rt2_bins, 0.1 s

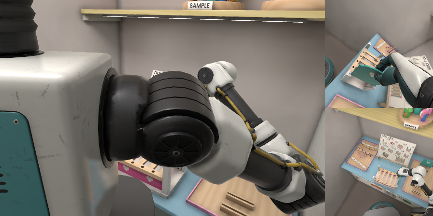R 404 -236 275, 5 5 -100, 53 84 7, 1, tips 15 38 124, 24 54 125, 6 54 125, -10 43 56, -22 42 51. Base. Camera -216 -161 601, 92 -2 -40, -1 -100 3

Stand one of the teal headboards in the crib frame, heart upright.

0 129 128 125 128 128 128 255 128 128 128 128 128 128 128 128 128 128 128 128 128 128 128 128 128 128
